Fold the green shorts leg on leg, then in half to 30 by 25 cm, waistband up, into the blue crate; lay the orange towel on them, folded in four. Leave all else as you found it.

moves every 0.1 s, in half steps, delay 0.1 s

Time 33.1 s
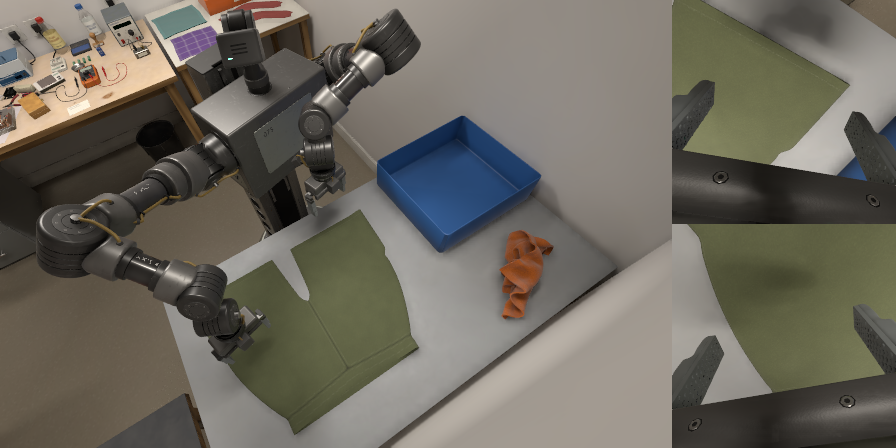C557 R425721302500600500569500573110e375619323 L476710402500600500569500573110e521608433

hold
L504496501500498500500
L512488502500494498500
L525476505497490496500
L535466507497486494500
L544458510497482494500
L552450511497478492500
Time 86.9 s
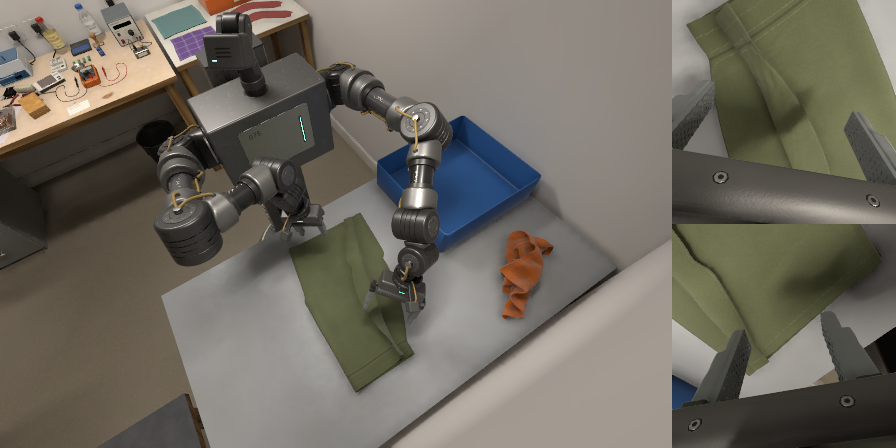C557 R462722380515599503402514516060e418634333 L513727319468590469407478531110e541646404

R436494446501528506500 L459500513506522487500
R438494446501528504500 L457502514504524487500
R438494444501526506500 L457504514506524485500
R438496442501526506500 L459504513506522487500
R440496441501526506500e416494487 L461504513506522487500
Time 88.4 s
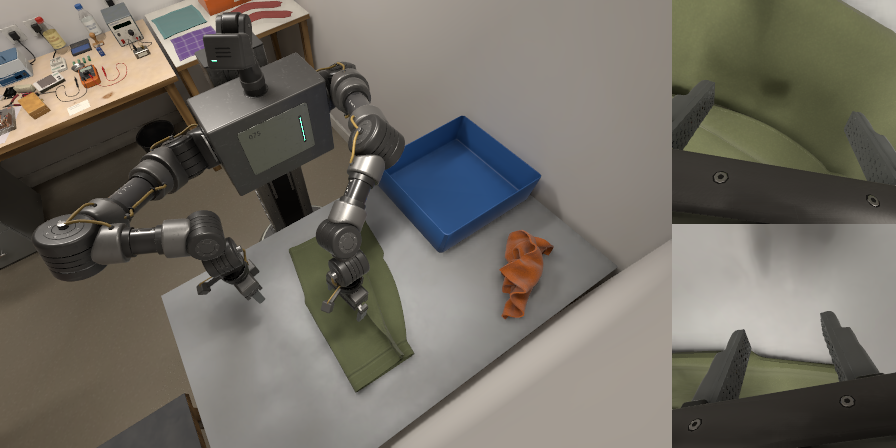C557 R423721334504600500433502574060e364632327 L486734331491599495435498576110e511642392

R474508437499522504500 L490530513505518489500e476526489
R479506448499518504500 L494526513503516492500e481522490
R484506458499514504500 L496520513503512492500e485518494
R488504467500512502500 L495516509503510494500e483516494
R491502475500510502500 L495512507501508496500e489514495
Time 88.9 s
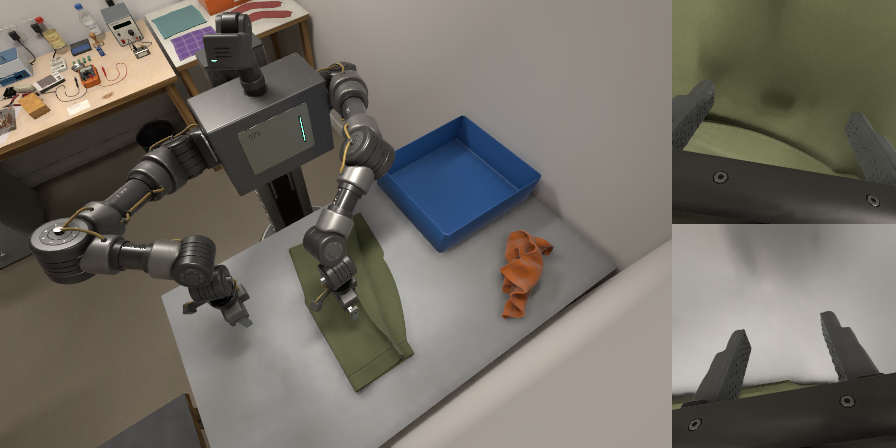C557 R417723320500600500446500584060e359635327 L483741334499600499447500585110e505648390

R494502487 L498506502
hold
hold
hold
hold
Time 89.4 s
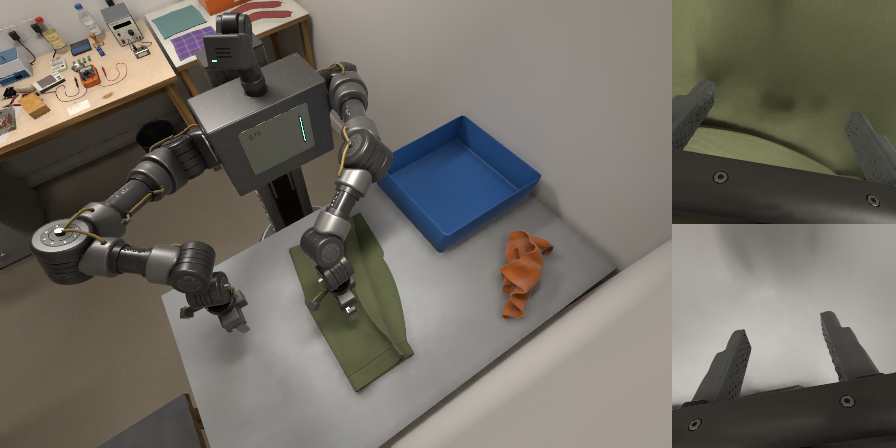C557 R416723318500600500449500586060e359635327 L483742334500600499449500586110e504650390

L499500504
L499500508
R500498500 L498500514
L498500518
L497502523
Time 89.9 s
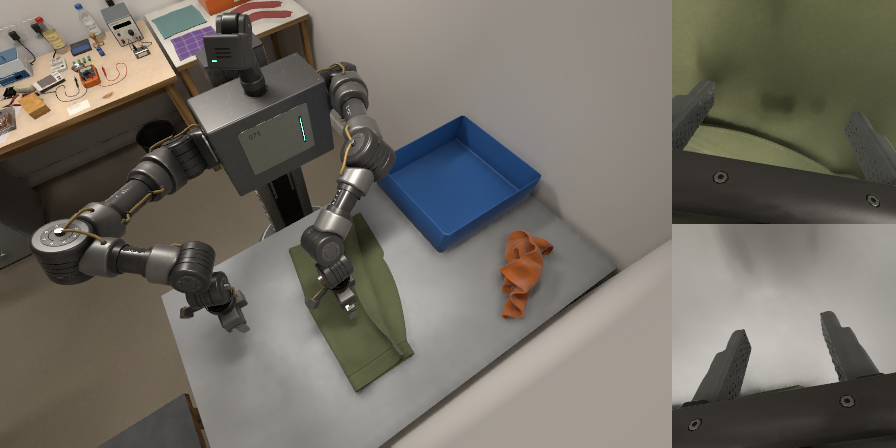C557 R416723318500600500449500586060e359635327 L483742336500600499449500586110e506649390

L495502527
L494502529
L496502531
L496502531
L496502531
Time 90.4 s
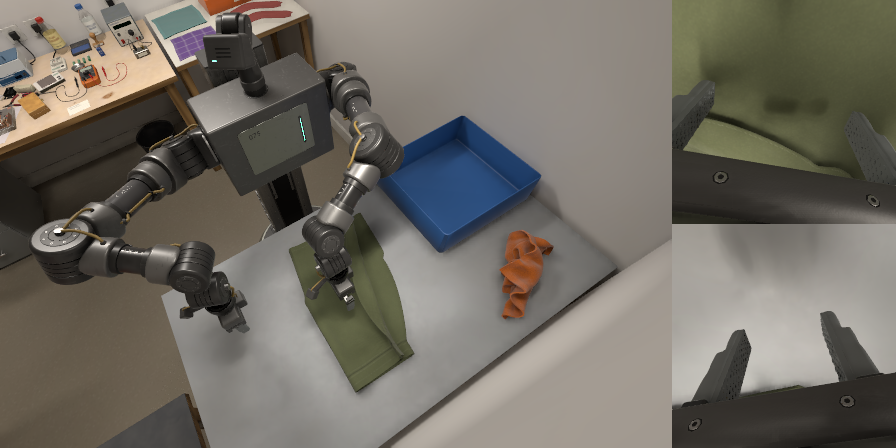C557 R416723318500600500449500586060e359635327 L482743342500600499449501586110e511648391

L496506531
L498510529
L499518526
L505522520
L512522517
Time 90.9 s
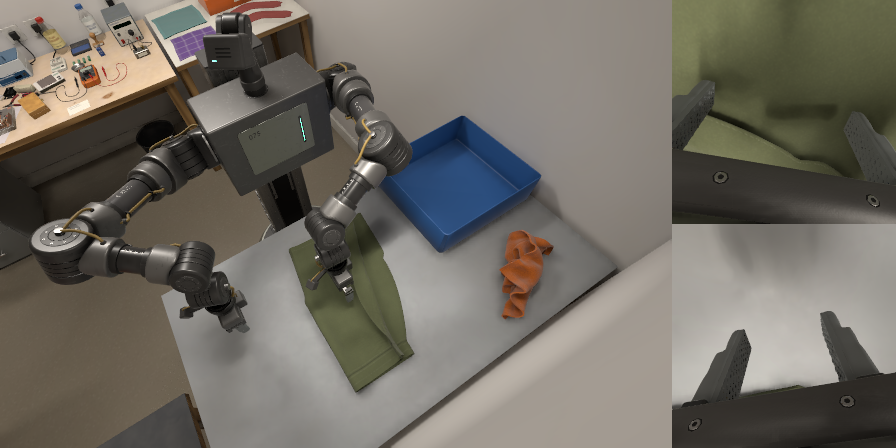C557 R416723318500600500449500586060e359635327 L481745349500600499449501586110e516648393

L518520514
L524512513
L528506512
L530500510
L530500512
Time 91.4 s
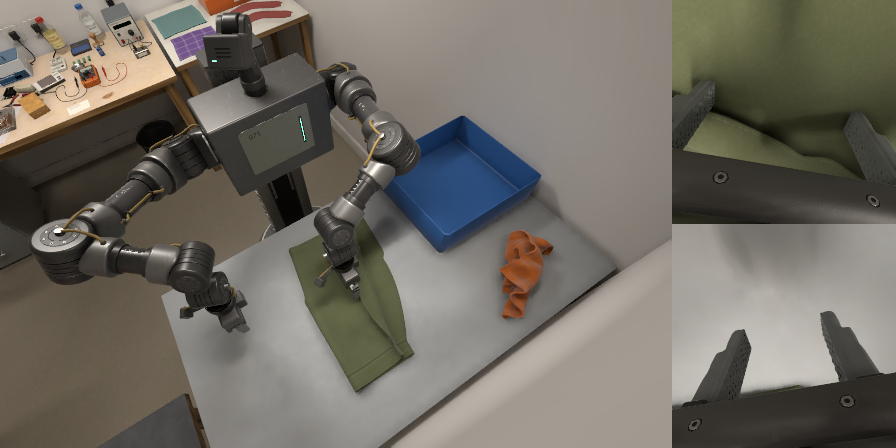C557 R416723318500600500449500586060e359635327 L486749353500600499449500586110e521650394

L530500510
L532500510
L530500510
L530498510
L530498510
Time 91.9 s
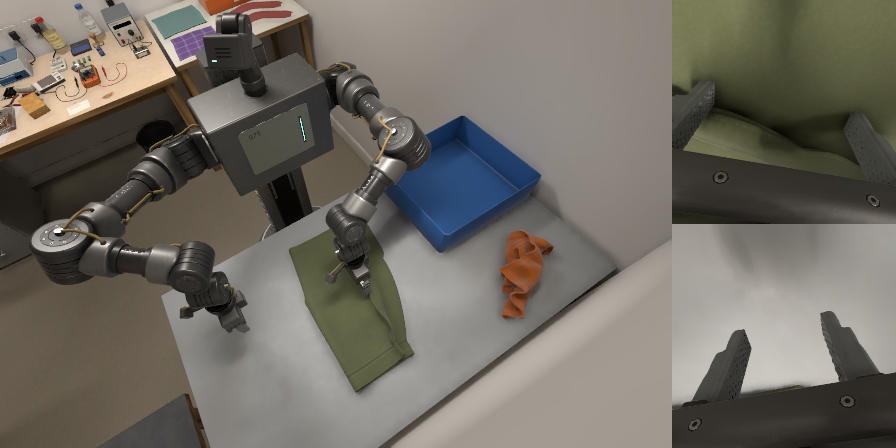C557 R416723318500600500449500586060e359635327 L494749355500600499449500586110e528649397

L532498510
L532500510
L530498510
L530498510
L530498512
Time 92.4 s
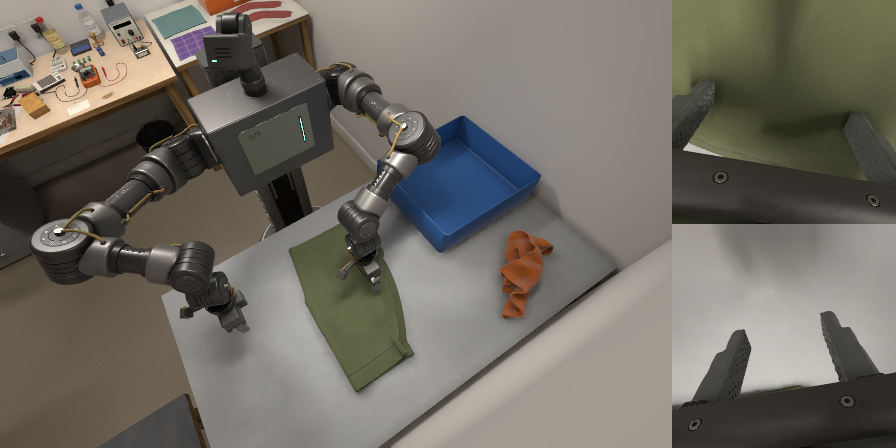C557 R416723318500600500449500586060e359635327 L501748357500600499449500586110e534648400

L530498510
L530496510
L530496510
L530494510
L530494510
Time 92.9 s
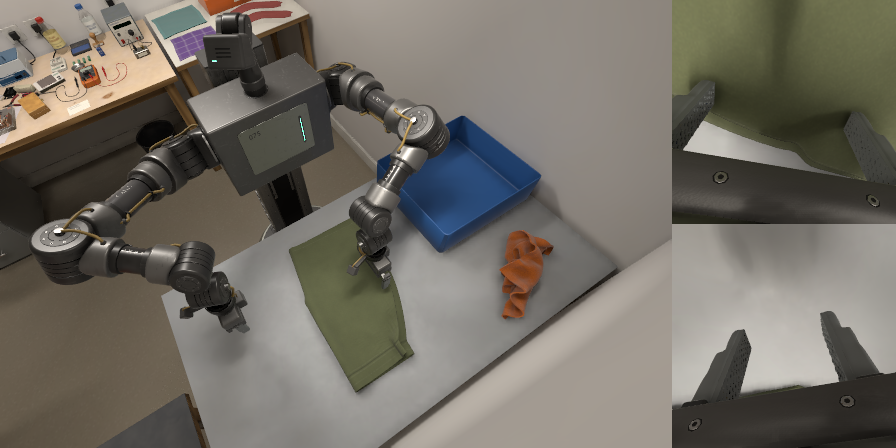C557 R416723318500600500449500586060e359635327 L508748360500600499449500586110e539647403

L530494510
L530494510
L527490509
L525486509
L523484509
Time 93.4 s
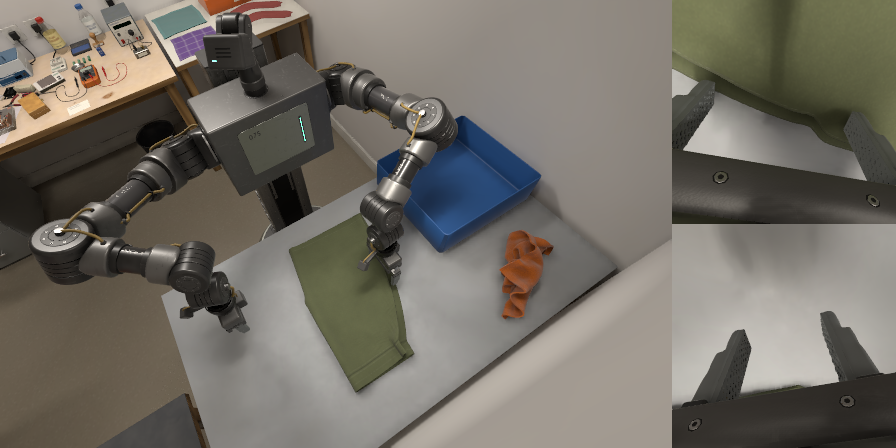C557 R416723318500600500449500586060e359635327 L515746362500600499449500586110e544645407

L519484508
L515486504
L510488503
L506492501
hold
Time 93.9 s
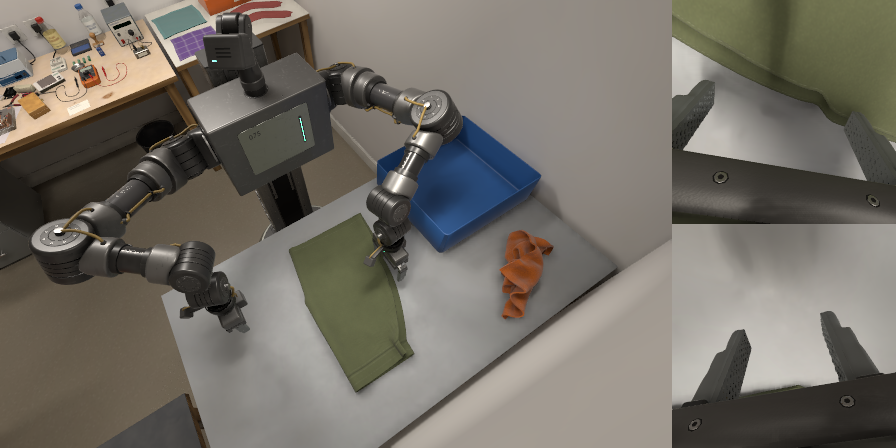C557 R416723318500600500449500586060e359635327 L520742363500600499449500586110e547643410

hold
hold
R508500503500500500512 L500498500502500500462
R517502504 L498498498
R527502507 L495498495500500500500
R536502509 L493498493
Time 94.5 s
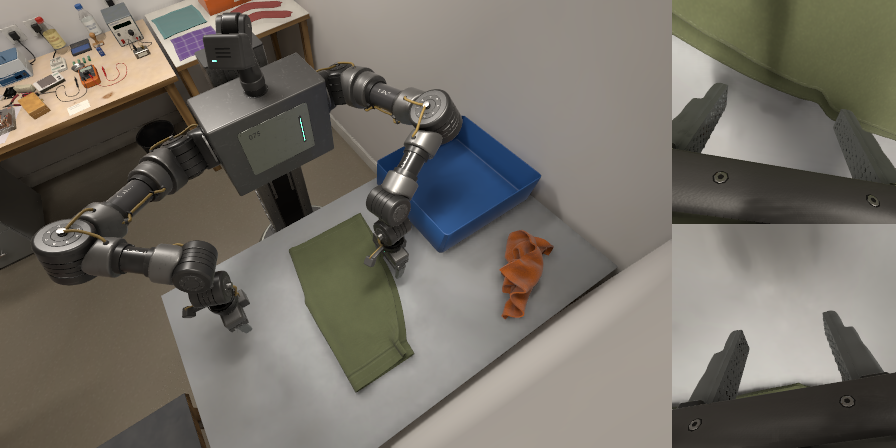C557 R418724318500600500449500586071e360635326 L519742363500600500449500586083e547642410

R546502512 L491496493
R554502513 L489496493
R562502514 L487494490
R571504517 L486494488
R575504518e572496499 L484496486
